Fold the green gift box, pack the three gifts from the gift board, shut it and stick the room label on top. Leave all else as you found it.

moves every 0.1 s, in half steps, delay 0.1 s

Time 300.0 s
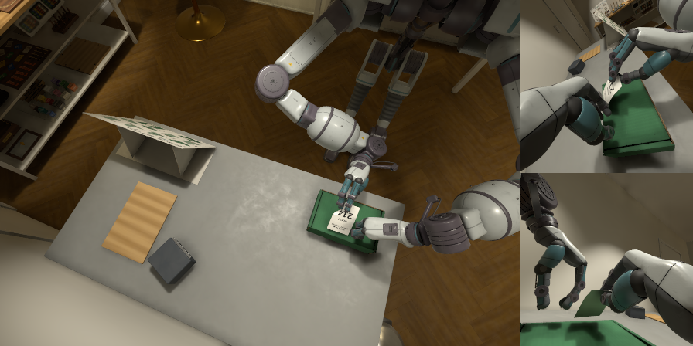C568 R562723310463541417447417483000t522549652i530563654m506562653e501691413 L580727288500600500599500488024t521464653i530420655m506420654e705688331

R500500500
hold
R501504502 L497502499
R502514508498500501500e502526511 L478500499
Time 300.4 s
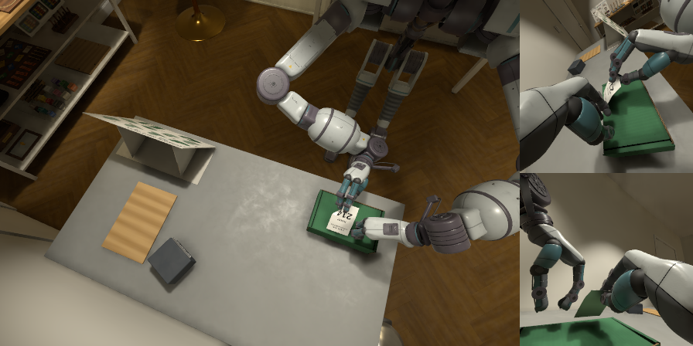C568 R562723310463541417446417484000t522549652i530563654m506562653e501691413 L580727288500600500599500488024t521464653i530420655m506420654e705688331

R505530516497500502500e503552521 L457500502
R505540520497500502500e506564529 L430508523e447500492
R505536520494500501500e508564530 L416520543e441504495
R507536519492500502500e511564531 L423534546e449514500
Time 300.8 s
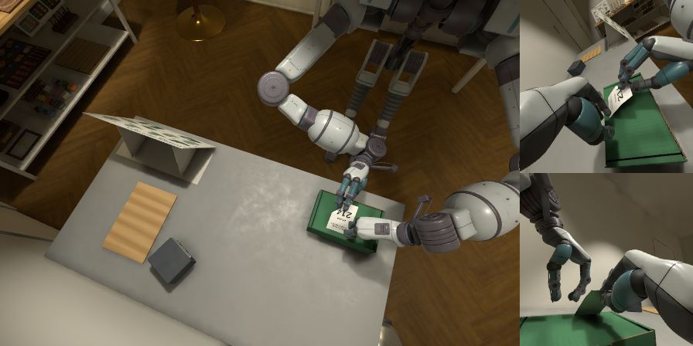C568 R563729313462539416447416485000t522549652i530563654m506562653e502703418 L569728291500600501599500488024t521464653i530420655m506420654e695688329

R507538516491500505500e511560531 L444548536
R505524509e507538519 L473548516
L491538505
L502524499
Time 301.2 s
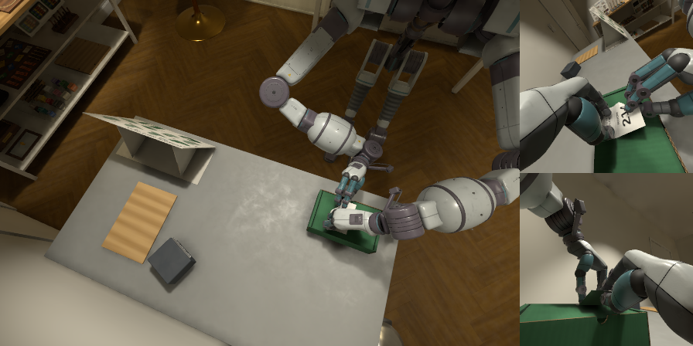C568 R564734316461534414449415489000t522549652i530563654m506562653e504711422 L559736297500600500599500488024t521464653i530420655m506420654e690692330

hold
L502524499m499500501
hold
hold
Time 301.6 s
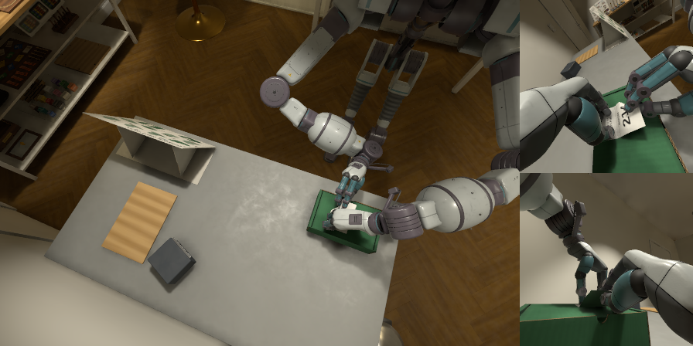C568 R564734316461534414449415489000t522549652i530563654m506562653e504711422 L559736297500600500599500488024t521464653i530420655m506420654e689692330

R499496498e499506505 Lt501500500
R499494498t503506498i500495498m500499500e499510510
R499494498t501502499i500498499m500499500e501508509
Rt500499500i500501500m500501500
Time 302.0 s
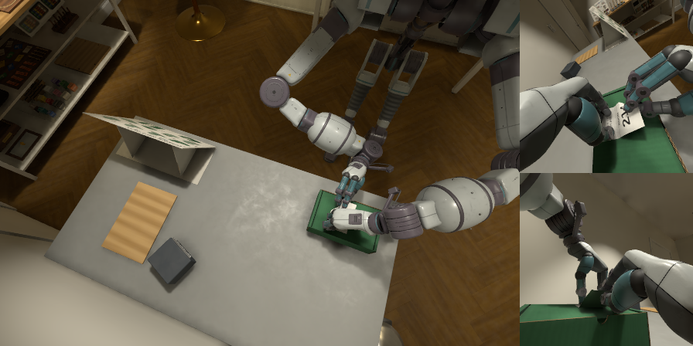C568 R564734316461535415449415489000t522549652i530563654m506562653e504713423 L559736297500600500599500488024t521465653i530420655m506420654e690692330

Lt502500500i499499500m500499501
Ri500501500m500502500
Rt500500499i500502500m500502500
Rt500498500i500504500m500504500 Li500499500m500498501
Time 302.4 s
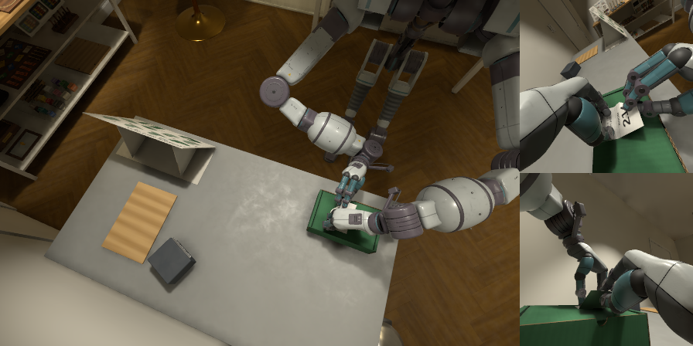C568 R564733316461534414449415489000t521547652i530565654m506563653e504713424 L559736297500600500599500488024t521465653i529420654m506420654e690692330

Rt501493500i500509500m500510500 Lt502499501
Rt501491501i500508501m500510501
Rt501491501i500506501
R501502497t502493501m500503501
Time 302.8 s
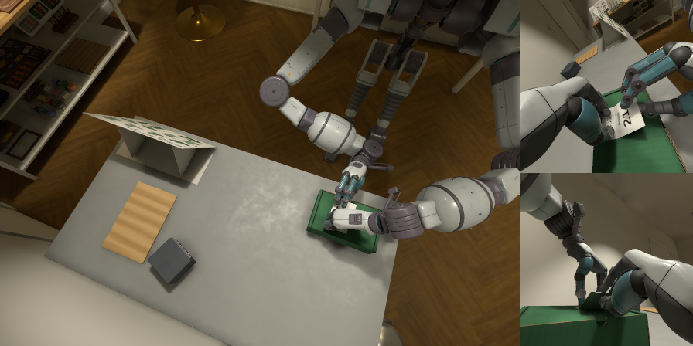C568 R564733316461534414449415489012t520540652i530573654m506573654e504713424 L559736297500600500599500488024t521464653i529419654m506420654e689692330

Rt503494501
R501502497 Lt503500500m500498501
R504502502t504497501
R506500510e501518513
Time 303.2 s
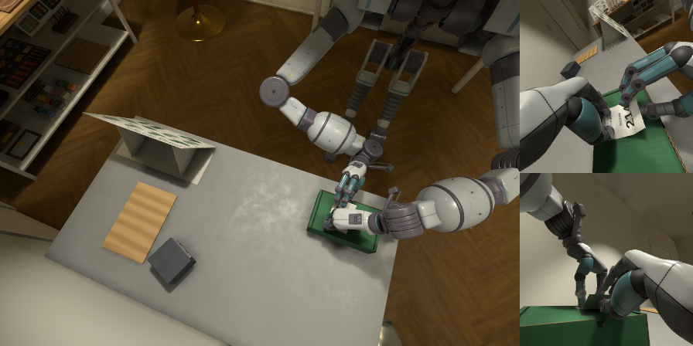C568 R564733317461534414449415489019t520535653i530575655m506575654e504713424 L559736297500600500599500488024t521464653i529419654m506420654e689692330

R506500515t504499500e501526521 Li501500500
R506502518t500503500e502526522
R506500522t498505500e503530528
R510502532t498506500e505540536
